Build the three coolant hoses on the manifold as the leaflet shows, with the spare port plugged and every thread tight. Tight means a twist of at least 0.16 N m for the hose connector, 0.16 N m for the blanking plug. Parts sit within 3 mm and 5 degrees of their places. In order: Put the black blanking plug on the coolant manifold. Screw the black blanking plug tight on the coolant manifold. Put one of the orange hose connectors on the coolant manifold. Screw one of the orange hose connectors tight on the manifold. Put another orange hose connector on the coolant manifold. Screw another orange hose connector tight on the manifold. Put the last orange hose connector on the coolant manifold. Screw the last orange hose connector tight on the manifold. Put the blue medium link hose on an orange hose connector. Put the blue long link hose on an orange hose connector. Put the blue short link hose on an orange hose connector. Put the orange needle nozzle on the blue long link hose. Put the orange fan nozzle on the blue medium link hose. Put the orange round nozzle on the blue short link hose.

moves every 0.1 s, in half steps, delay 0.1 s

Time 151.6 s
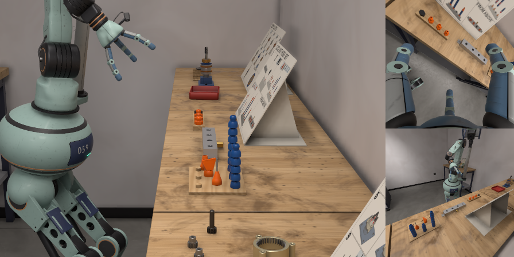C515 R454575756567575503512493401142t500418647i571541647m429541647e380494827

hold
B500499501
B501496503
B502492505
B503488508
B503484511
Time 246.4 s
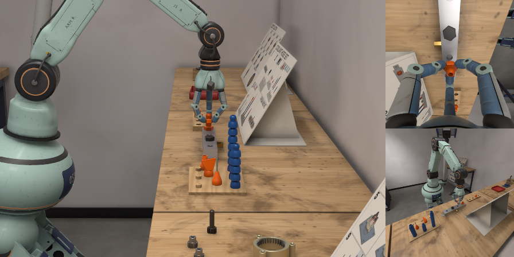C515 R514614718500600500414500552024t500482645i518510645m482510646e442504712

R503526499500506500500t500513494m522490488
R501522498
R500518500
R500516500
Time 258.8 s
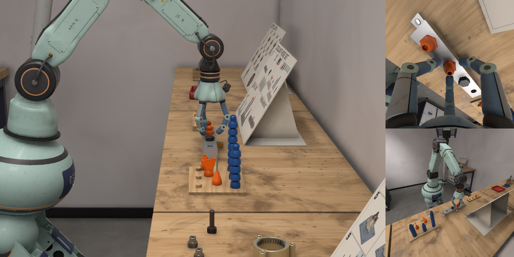C515 R514621719500600500557500418041t500472647i525515647m475514646e445507712

R500500500500386500500
R500500500502388501500
R501500498502386501500
R500500500500386500500
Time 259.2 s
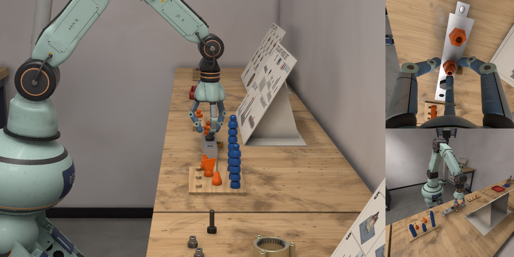C515 R514621719500600500600500491041t500472647i525515647m475514646e445507712

R500500500501386498500
R500500500501386498500
R500500500500386500500
R500500500500386500500
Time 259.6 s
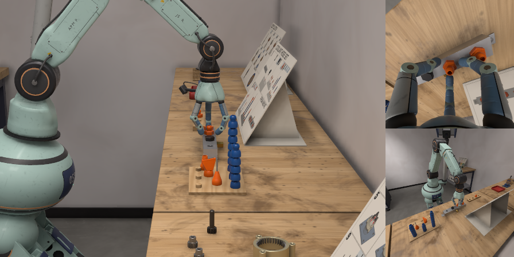C515 R514621719500600500571500570041t500472647i525515647m475514646e445507712

R500500500502386501500
R500500500502386501500
R500500500500386500500
R500500500501386498500
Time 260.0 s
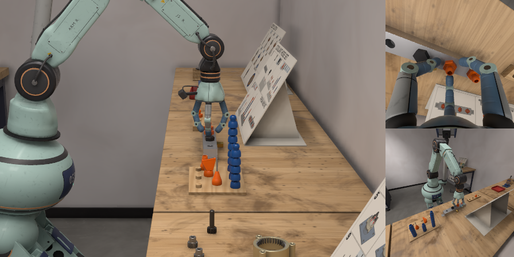C515 R514621719500600500491500600041t500472647i525515647m475514646e445507712

R500500500501386498500
R500500500500386500500
R500500500500392500500
R500500500500434500500
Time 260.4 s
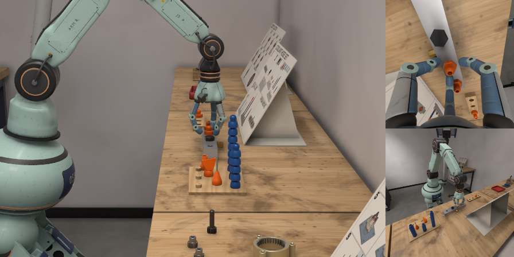C515 R514621719500600500420500559041t500472647i525515647m475514646e445507712

R500500500500476500500
hold
hold
Rt500505500i495497500m504498500
R498502499500502500500
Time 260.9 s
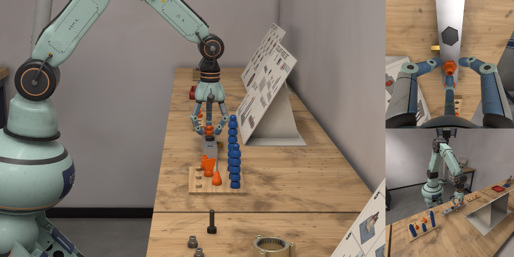C515 R514621719500600500414500551041t500472647i525515647m475514646e445507712

Rt500505500i495497500m504498500
R500500500t500505500i495497500m504498500
R500500500500502500500t500505500i495497500m504498500
R500500500t500503500i495497500m504498500
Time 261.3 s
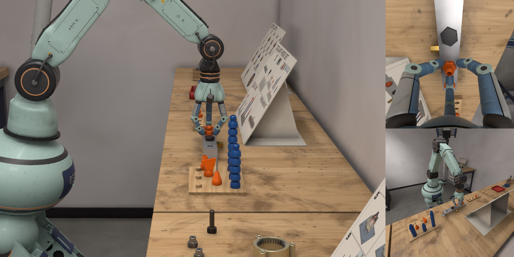C515 R514622718500600500414500551028t500478647i519511647m480512647e445507712

Rt500504498i495496497m504497498
R500500500500504500500t500513494i484490491m515491492
R500500500500522500500t500521489i475485483m524486484
R500500500500544500500t500523488i473484481m527485482
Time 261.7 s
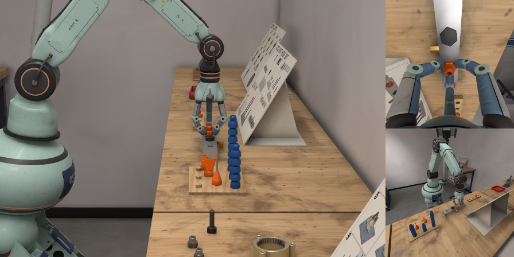C515 R514622718500600500416500555025t500480646i517510647m482511646e445507712

R500498500500574500500m526484483
R500498500500600500500i472487482m524483484
R500498500500612500500t500520489i471489482m522481484
R500498500499614502500
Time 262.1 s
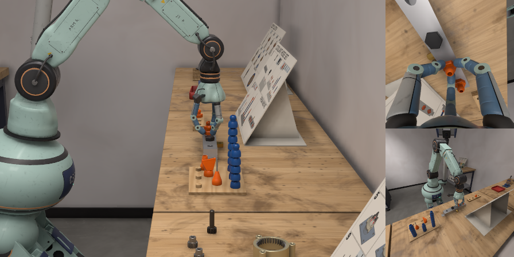C515 R514622719500600500464500593022t500482646i518507646m485513645e445507712

R500498500499614502500
R500498500500614500500i470490482m521480484
R500498500498616499500
R500498500499616502500
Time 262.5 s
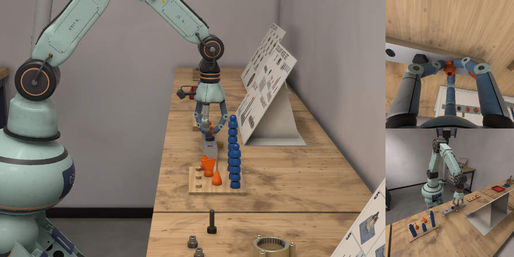C515 R514622719500600500549500587022t500482646i518507646m485512645e445507712

R500498500499614502500
R500498500500614500500i470491482m521480484
R500498500498614499500
R500498500497616501500
